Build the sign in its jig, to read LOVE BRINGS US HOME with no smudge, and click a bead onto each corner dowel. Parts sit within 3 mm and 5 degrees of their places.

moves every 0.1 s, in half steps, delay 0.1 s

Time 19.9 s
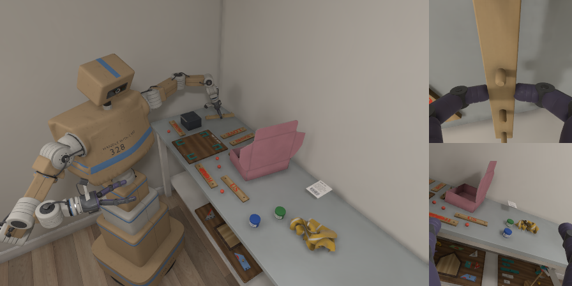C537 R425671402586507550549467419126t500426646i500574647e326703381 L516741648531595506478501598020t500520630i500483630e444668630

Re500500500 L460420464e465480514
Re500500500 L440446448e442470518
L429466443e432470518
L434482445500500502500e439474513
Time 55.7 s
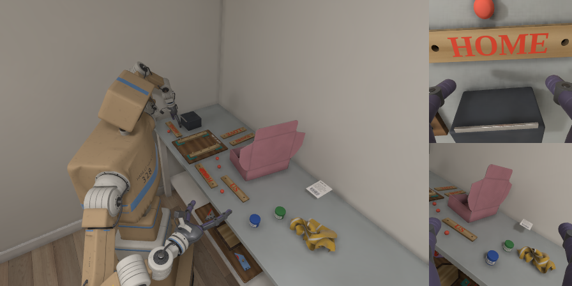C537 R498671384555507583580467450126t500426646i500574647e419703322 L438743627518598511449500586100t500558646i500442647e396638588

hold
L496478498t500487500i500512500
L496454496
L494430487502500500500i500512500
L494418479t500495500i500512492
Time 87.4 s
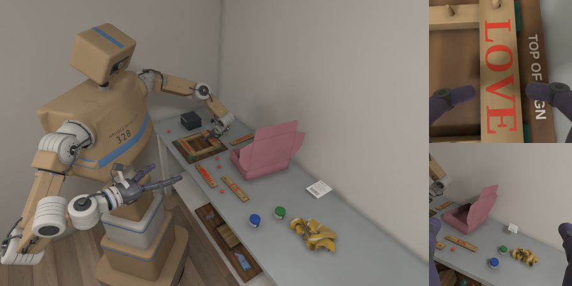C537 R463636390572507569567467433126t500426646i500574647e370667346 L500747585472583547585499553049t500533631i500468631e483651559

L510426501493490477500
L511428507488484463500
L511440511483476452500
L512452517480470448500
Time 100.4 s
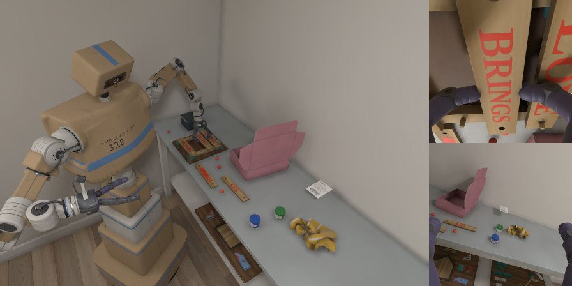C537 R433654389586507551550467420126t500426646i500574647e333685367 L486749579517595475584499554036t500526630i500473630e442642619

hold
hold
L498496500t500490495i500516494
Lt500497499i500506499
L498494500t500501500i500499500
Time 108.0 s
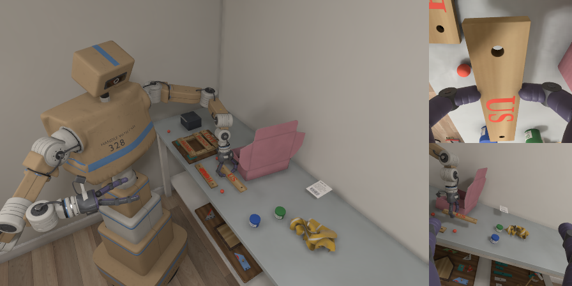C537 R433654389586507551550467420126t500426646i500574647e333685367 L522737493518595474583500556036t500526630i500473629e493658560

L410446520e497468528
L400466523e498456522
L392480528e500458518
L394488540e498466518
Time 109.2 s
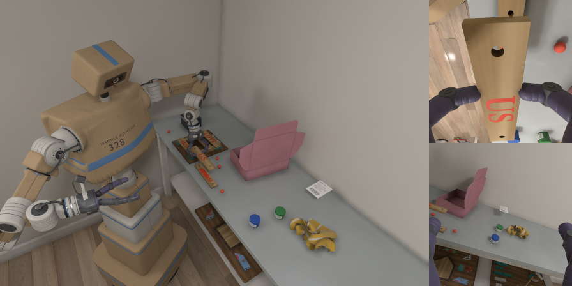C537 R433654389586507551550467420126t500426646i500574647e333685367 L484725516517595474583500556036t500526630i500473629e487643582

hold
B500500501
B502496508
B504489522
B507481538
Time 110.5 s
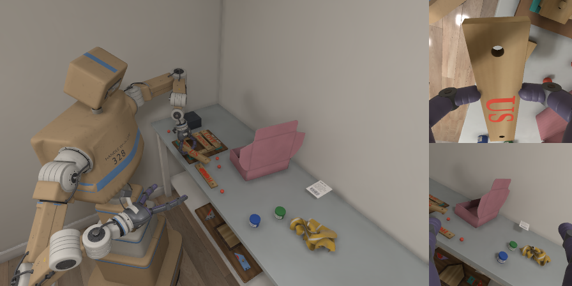C537 R467654386562507578576467443126t500426646i500574647e381685330 L469725522525595482558500582036t500526630i500473629e449643585

B506486528
hold
Li500520493
R496496502
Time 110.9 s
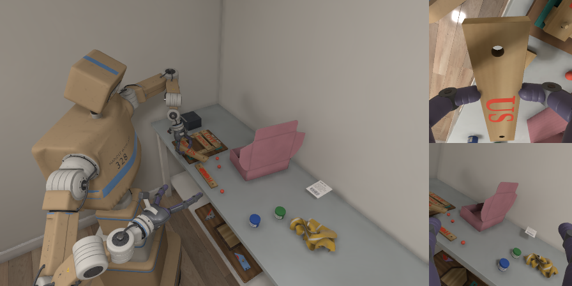C537 R475654386555507583580467450126t500426646i500574647e394685324 L465725523527595485551500586036t500526630i500473629e439643584

hold
hold
hold
hold
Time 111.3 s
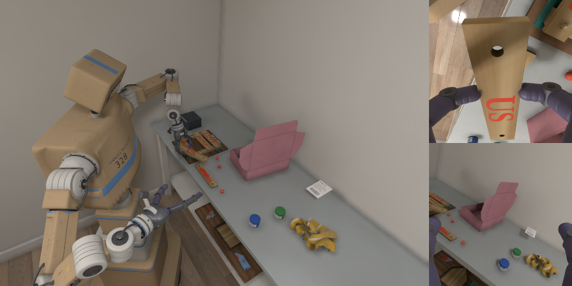C537 R475654387555507583580467450126t500426646i500574647e394685324 L465725523526595484551500586036t500526630i500473630e440643584

hold
L498496518500502500500
L498494540500504500500
L500494572500510500500
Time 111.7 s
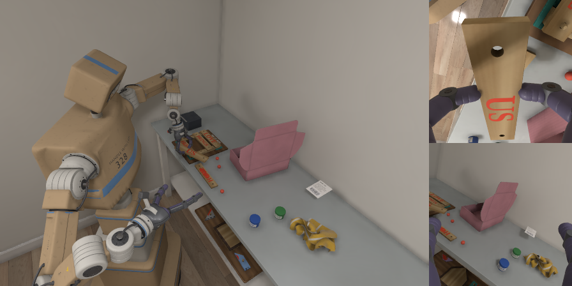C537 R475654386555507583580467450126t500426646i500574647e394685324 L465725524526595484551500586036t500526630i500473630e438644585

L501494599500518500500
L501494615500524500500
L499496619500528498500
L501500619500532498500
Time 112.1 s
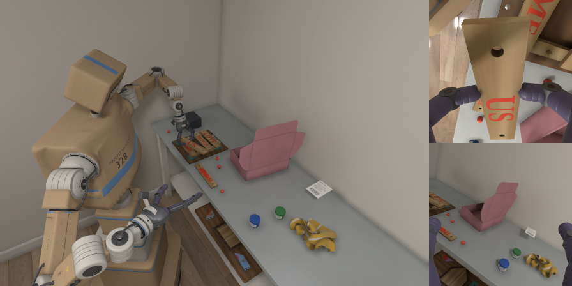C537 R475654387555507583580467450126t500426646i500574647e394685324 L466724544524595481561500579036t500526630i500473630e415647597

L501504621502532500500
L503514614502530500500
L500530613502528500500
L499548585502520500500
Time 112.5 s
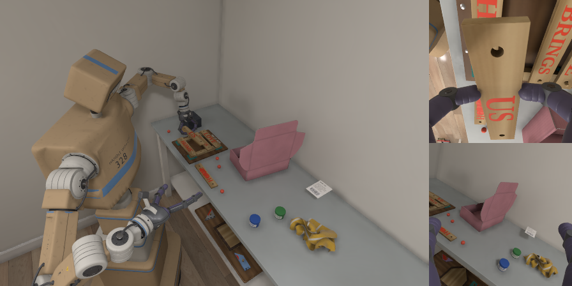C537 R475654387555507583580467450126t500426646i500574647e394685324 L466726570519595475578501563036t500526630i500473630e402648599

L498562559504514500500
L499552530504508498500
L499534508
L498516500
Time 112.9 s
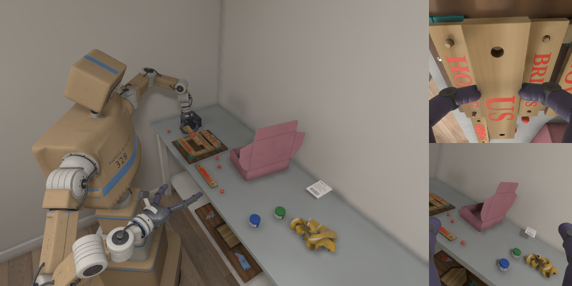C537 R475654387555507583580467450126t500426646i500574647e394685324 L466737584516595473584501554036t500526630i500473630e405649599

hold
hold
hold
hold
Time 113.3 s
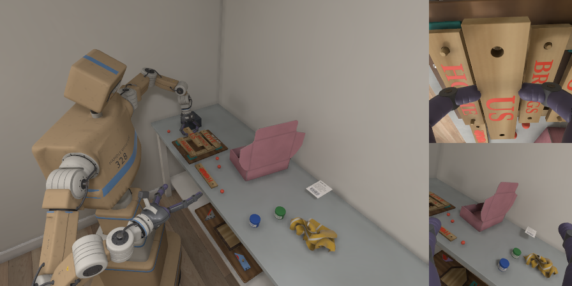C537 R475654387555507583580467450126t500426646i500574647e394685324 L466739584517595474584500554036t500526630i500473630e405650599

L500496496
L499496494
L500496496
hold
hold
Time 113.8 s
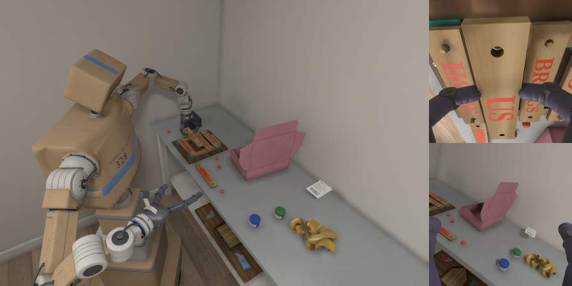C537 R475654387555507583580467450126t500426646i500574647e394685324 L466739584517595474584500554036t500526630i500473630e405650599

hold
L504502485498500498500
L511510473496500496500
L511520475496498496500
L506526485496498496500
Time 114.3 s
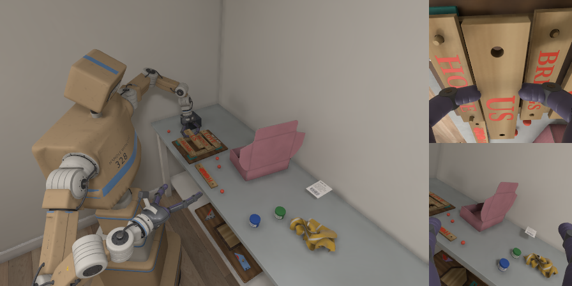C537 R475654387555507583580467450126t500426646i500574647e394685324 L468741580518594472584500554036t500526630i500473630e406650599

L501524492
L498518498
L498512500
L498510498
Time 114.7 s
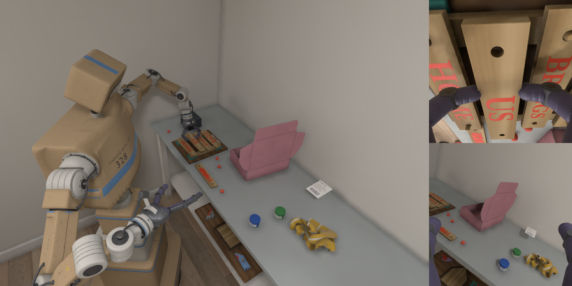C537 R475654387555507583580467450126t500426646i500574647e394685324 L469747579519594471584500554036t500526630i500473630e409651598

L498508498
L498506500
hold
hold
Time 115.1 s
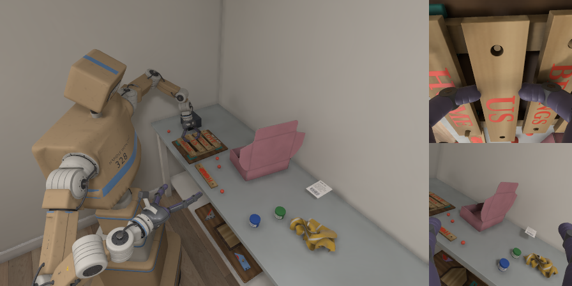C537 R475654387555507583580467450126t500426646i500574647e394685324 L469749579519594471584500554036t500526630i500473630e409652598

L498498498
hold
Lt500490496i500516494
Lt500497499i500506499
L500494498t500501500i500499500
Lt500503500i500497500
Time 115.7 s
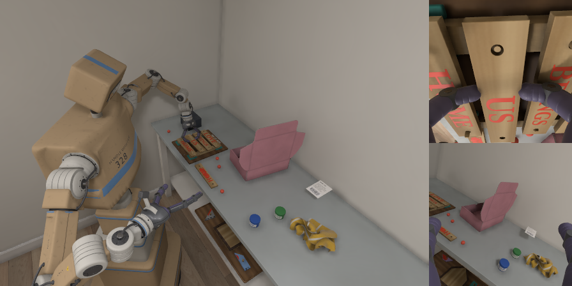C537 R475654387555507583580467450126t500426646i500574647e394685324 L469749579519594471584500554037t500526630i500473631e409652598

Lt500505500i500495499
L498496498t500506500i500495500
Lt500504501i500497501
hold
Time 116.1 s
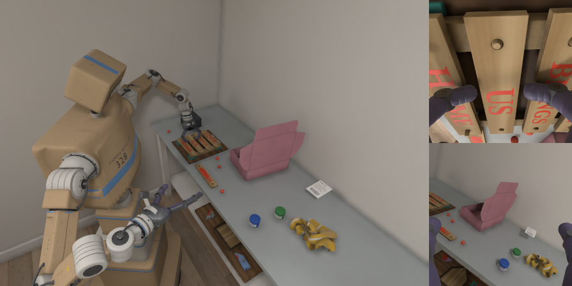C537 R475654387555507583580467450126t500426646i500574647e394685324 L469748579519594471584499554047t500532630i500468631e409651598

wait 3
L498498500
hold
L496498500
hold
hold
L498480500
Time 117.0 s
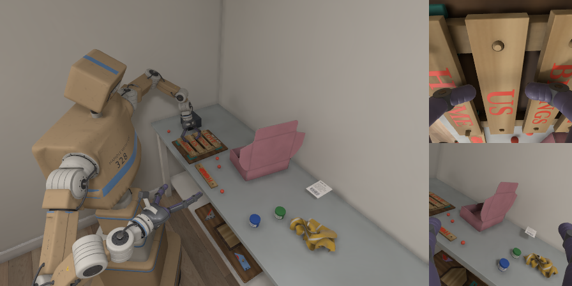C537 R475654387555507583580467450126t500426646i500574647e394685324 L469749579519594471584499554049t500533631i500468632e409651598

L498458500502502500500
L503432494510508497500
L510414483519516494500
L519422468533528490500
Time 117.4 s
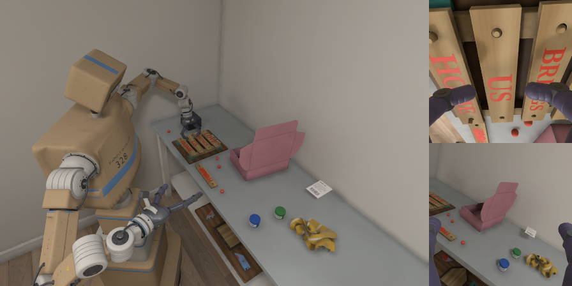C537 R475654387555507583580467450126t500426646i500574647e394685324 L469740579520594473585497552049t500533631i500468632e406650599

L527440457543538487500
L537460448545548487500
L540476441543554489500
L542488439539560492500
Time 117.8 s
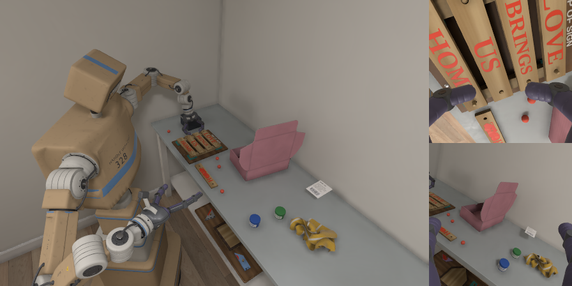C537 R475654387555507583580467450126t500426646i500574647e394685324 L475728571524597495594478524049t500533631i500468632e412648597

L540494441534562494500
L538496444526564497500e573490466
L538498444522568500500
L540500443520570502500
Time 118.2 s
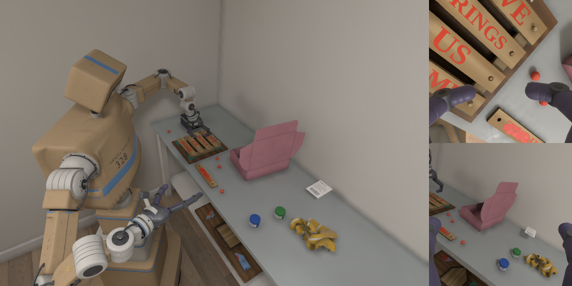C537 R475654387555507583580467450126t500426646i500574647e394685324 L485726558530595507592473473049t500533631i500468632e430647591

L542502443516570502500
L542502443514570502500
L544504441514570502500
L545508437516568502500
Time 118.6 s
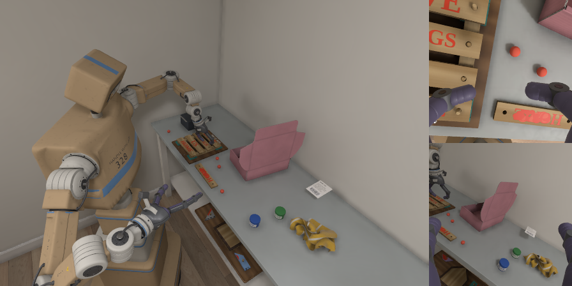C537 R475654387555507583580467450126t500426646i500574647e394685324 L494727546531595504565482426049t500533631i500468632e441646583

L547512434516566502500
L545518437516556502500
L542524443516544502500
L528524463512526501500
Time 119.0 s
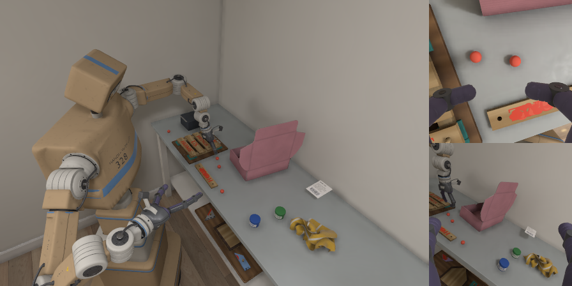C537 R475654387555507583580467450126t500426646i500574647e394685324 L505730532529596501524494403049t500533631i500468632e453647571

L514520480506512499500
L501510494
hold
L498500502
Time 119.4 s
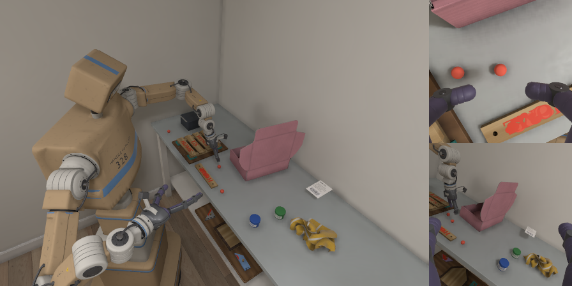C537 R475654386555507583580467450126t500426646i500574647e394685324 L509735526529596503511500401049t500533631i500468632e458649563

hold
L498498502
hold
hold
L496496502
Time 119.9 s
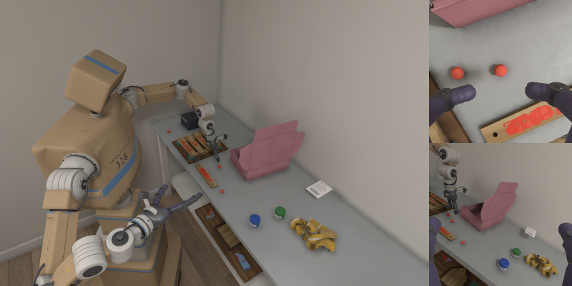C537 R475654386555507583580467450126t500426646i500574647e394685324 L509735526529596503511500401049t500533631i500468632e458649563

hold
hold
L498498502
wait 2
L498510502t500496499i500505499
L500528502
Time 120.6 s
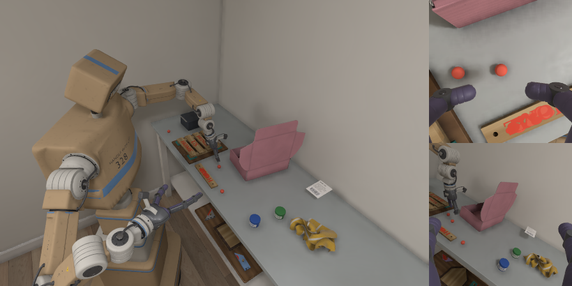C537 R475654387555507583580467450126t500426646i500574647e394685324 L509735526529596503511500401049t500533631i500468632e458649563

L504548502t500496499e508522483
L508562501t500494500i500505500
L508560501t500495499i500505498
L504552502t500497500i500504500
